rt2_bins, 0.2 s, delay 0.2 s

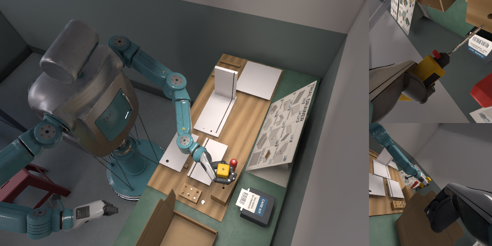R 416 -356 308, 32 28 -91, 68 59 42, 0, tips 21 44 80, 17 48 125, 6 43 74. L 738 -40 269, 93 37 0, -37 93 0, 0, tips 20 -54 100, 21 -53 115, 5 -42 99. Base. Camera 800 -371 1172, -32 42 -85, 89 45 -11

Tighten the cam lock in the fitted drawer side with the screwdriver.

0 128 128 128 128 128 128 255 128 128 128 128 128 128 128 128 128 128 145 161 116 136 137 255 128 128 128 128 128 128 128 128 128 128 128 128
